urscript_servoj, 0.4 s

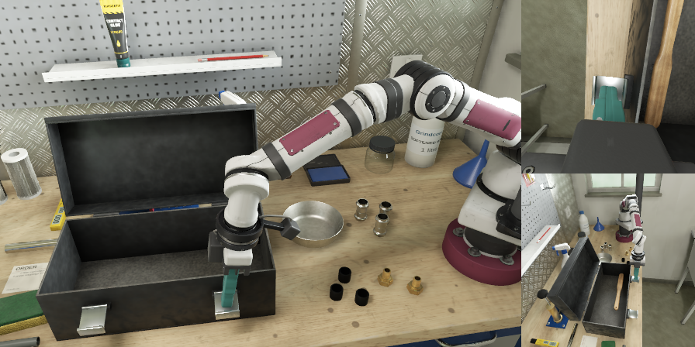R joints -57 57 57 -21 66 -3, 322 477 103, 12 12 -99, 69 -72 0, 0. Camera -5 814 670, 50 -66 -56, -81 -59 -1
servoj([-0.9936, 0.9906, 1.0008, -0.3645, 1.1557, -0.0596])
rq_move(255)

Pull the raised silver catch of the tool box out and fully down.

servoj([-0.9768, 0.9177, 0.9736, -0.3885, 1.2655, -0.1217])
rq_move(128)
